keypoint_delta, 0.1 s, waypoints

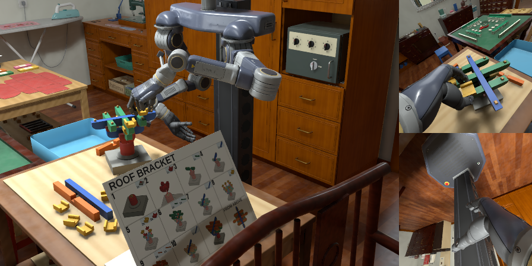R -64 843 1949, 92 13 -38, 4 91 41, 96, tips 15 -12 123, 21 106 124, 4 106 125, -13 107 122, -28 104 102. L -222 568 1526, -15 94 31, 93 2 37, 31, tips 16 -22 124, 24 -68 126, 6 -69 125, -10 -43 56, -22 -42 51. Base. Camera 1606, -1 40 92, 100 3 0

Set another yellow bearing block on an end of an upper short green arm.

R499500500501500501501500500t500500500 L500503501486501494513501505t500484497i499509498m500507498r501501500l501501500 B500500500
